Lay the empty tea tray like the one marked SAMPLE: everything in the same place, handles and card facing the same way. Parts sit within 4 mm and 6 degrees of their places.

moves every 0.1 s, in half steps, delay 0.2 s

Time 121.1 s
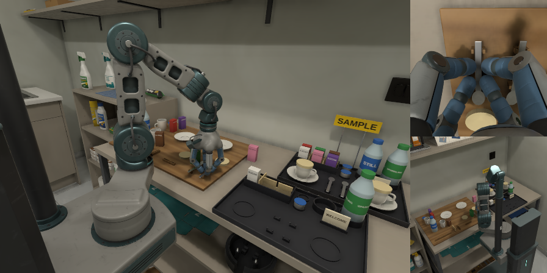C523 R508605418500600500486500599011t500484657i517500657m500514658r483500657e453499394

Rt500504500i495500500m500495500r505500500
Rt500504500i495500500m500495500r505500500
Rt500505500i495500500m500497499r505500500
Rt500499500i494500500m500498499r506500500
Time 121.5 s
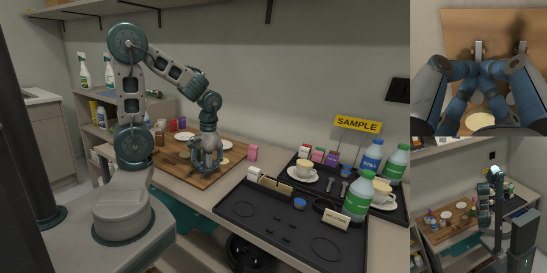C523 R508605418500600500486500599003t500488658i513500658m500510659r487500658e453499394

Rt500499499i493500499r507500499
Rt500504498i494500496m500492496r506500496
R500498500t500509496i490500493m500487493r511500493
R500496500i489500493m500486493r511500493
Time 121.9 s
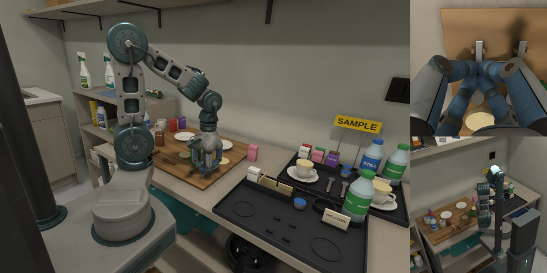C523 R508605418500600500486500599004t500488658i511500659m500511659r488500659e453499394

R500486500
R500476500
R501470490t500507497i490500495m500488494r510500495
R503472478t500506498i492500496m500489495r508500496
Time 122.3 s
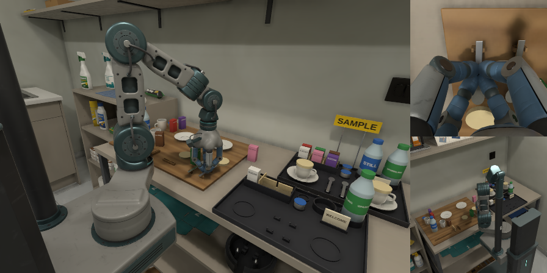C523 R508602418500600500486500599003t500489658i512500658m500511659r488500659e451498393

R508476454
R515482433
R525488416
R534492406t500506497i491500495m500488494r509500495
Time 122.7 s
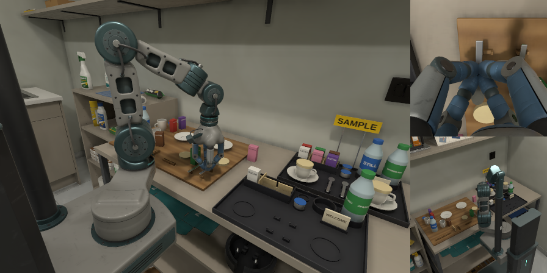C523 R509597409500600501486499599003t500489658i512500658m500511659r488500659e447499392

R543496403t500507496i490500494m500487493r510500494
R552500403i489500494m500486493r511500494
R561502408
R570502413
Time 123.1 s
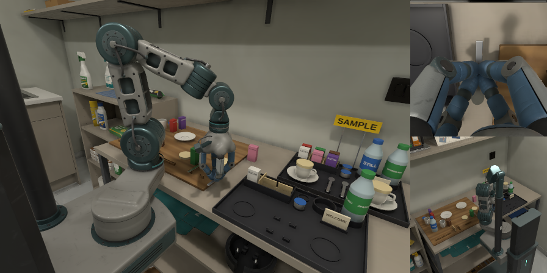C523 R518596388500600501486499599002t500489658i512500658m500510659r488500658e453499393

R576506419
R580508425498498499500
R584510432
R586512439i490500495m500487493
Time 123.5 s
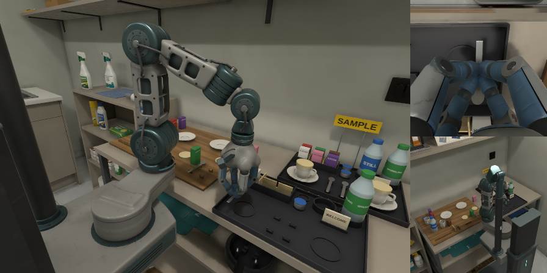C523 R534597371499600501486499599002t500489658i512500658m500510660r488500658e473499389

R579516449i489500494m500486492e581516469
R566518462
R543518476
R530516484
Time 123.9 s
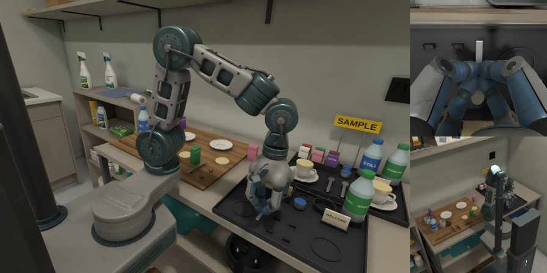C523 R550600360499600500485499599002t500489658i512500658m500510659r488500658e491501382

R515510492t500506498i492500496m500489495r508500496
R504504499
Rt500506497m500489494
hold
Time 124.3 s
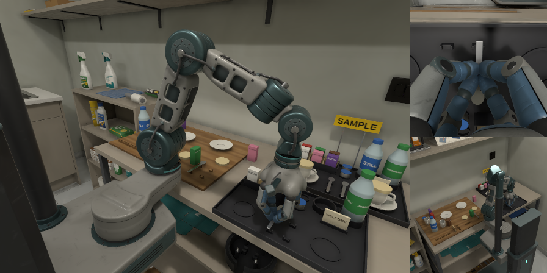C523 R554602358500600500485500599002t500489658i512500658m500510660r488500658e495503380

hold
R500506500500498500500
R500512500500494500500
R500518500
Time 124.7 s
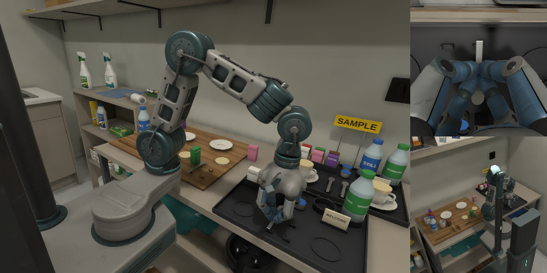C523 R554603358500600500485500599003t500489658i512500658m500511659r488500658e495503380

R500518500
R500512500
hold
R500502500
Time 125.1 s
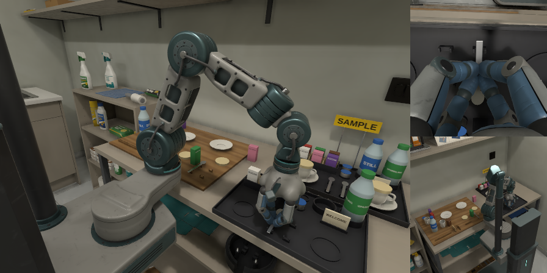C523 R555606358500600500483500599003t500489658i512500658m500511659r488500658e497503379

hold
Rr509500495
Rt500502498i496500497m500494496r504500497
Rt500494499i504500498m500504497r496500498
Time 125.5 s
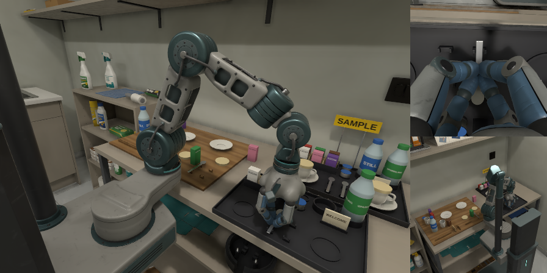C523 R555606358500600500483500599003t500489658i512500658m500511659r488500658e497503379

Rt500489499i510500499m500511498r490500499
Rt500490500i510500500m500511499
Rt500494501
hold
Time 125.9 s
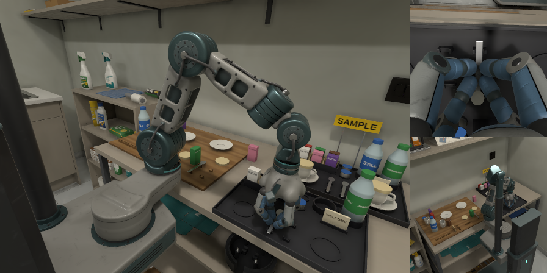C523 R555606358500600500483500599020t500480657i519500657m500518657r481500657e497503379

hold
R500496500
R500484500
R497470501
R491464510
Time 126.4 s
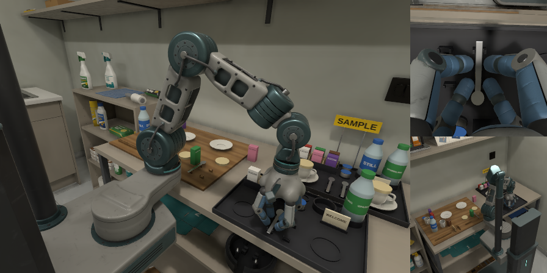C523 R555606358500600500483500599025t500478658i523500657m500522657r478500657e496503380

R479466521
R461468536
R442472551
R429474564
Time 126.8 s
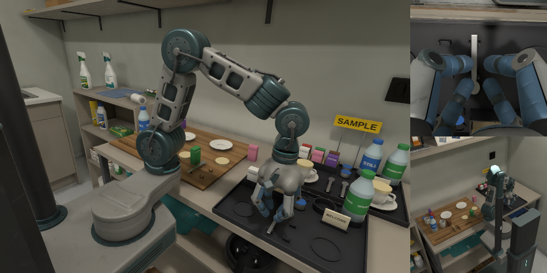C523 R551599361500600500483500599025t500478658i523500657m500522657r478500657e489501383

R421478571
R418480575
R418482575499502502500
R418484575
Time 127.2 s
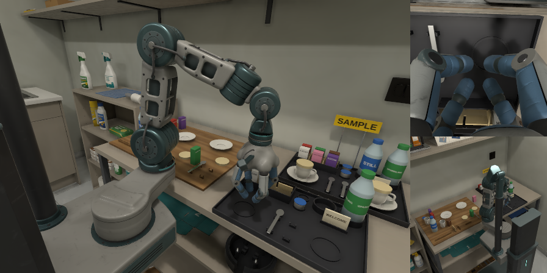C523 R536593374501600500483500599025t500478658i523500657m500522657r478500657e469498391

R417486577
R417488577502500501500
R415490576
R417490577
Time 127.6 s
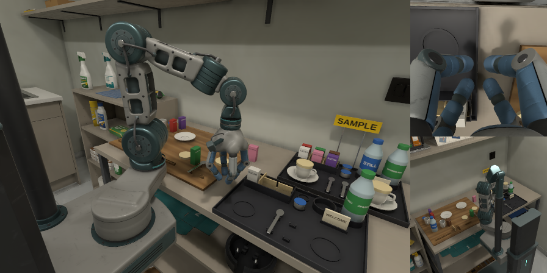C523 R518590390500600499484501599025t500478658i523500657m500522657r478500657e448499393

R417492577
R418492575
R418492575501502503500
R417494577
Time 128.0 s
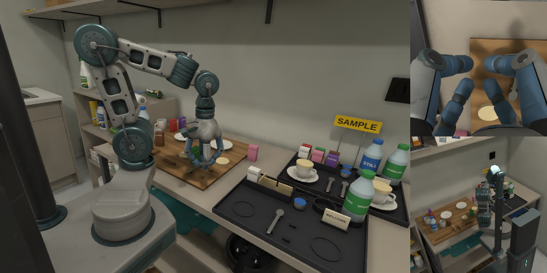C523 R501588407501600500484501599025t500478658i523500657m500522657r478500657e433500388

R417496577
R417496577
R417496577
R416498578502500501500
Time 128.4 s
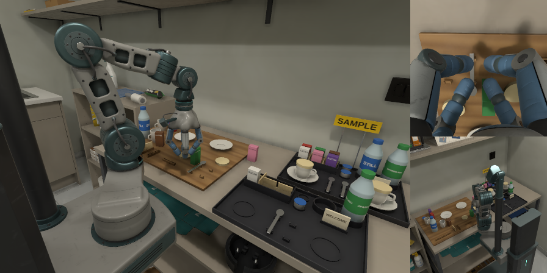C523 R483587423500600499485501599025t500478658i523500657m500522657r478500657e428500380

R416500578e503492509
R418502579
R419504577
R419506577502502501500
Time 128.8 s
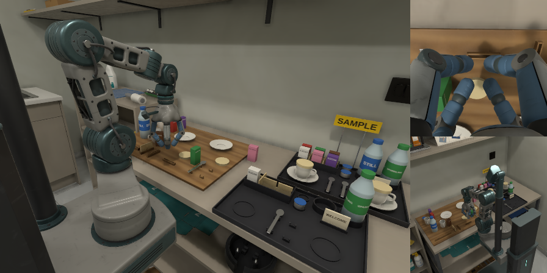C523 R465587439501600499485501599025t500478658i523500657m500522657r478500657e428499381

R421508576
R430514568
R445518556
R460520540
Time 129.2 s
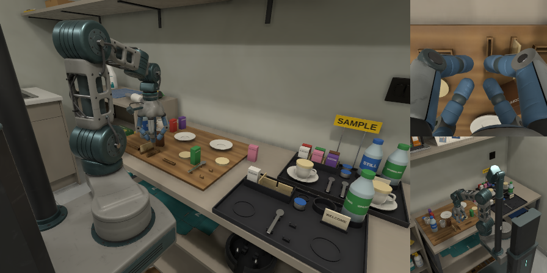C523 R447588454501600499486501599025t500478658i523500657m500522657r478500657e429499390

R475520526
R490514512
hold
R502500501
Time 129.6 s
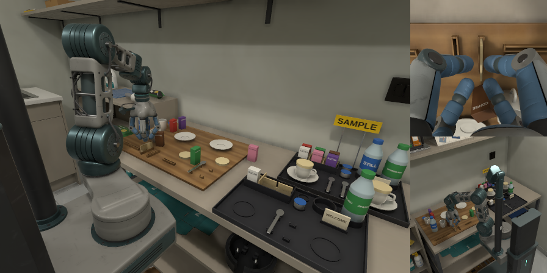C523 R439592462501600500486500599025t500478658i523500657m500522657r478500657e429500396

hold
hold
hold
R500508500t500503499i497500499m500497499r503500499
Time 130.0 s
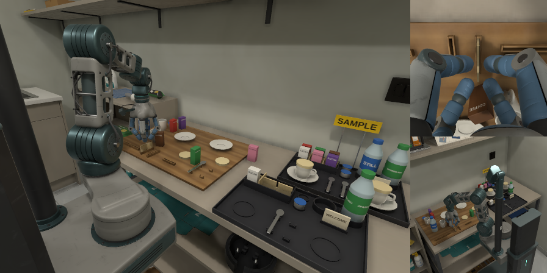C523 R439592462500600500486500599025t500478658i523500657m500522657r478500657e429500396

R500518500t500506498i492500497m500493497r507500497
R500524500t500502499i497500499m500498499r502500499
R500526500t500504499i494500498m500494498r506500498
R500522500t500498501i503500502m500503502r497500502
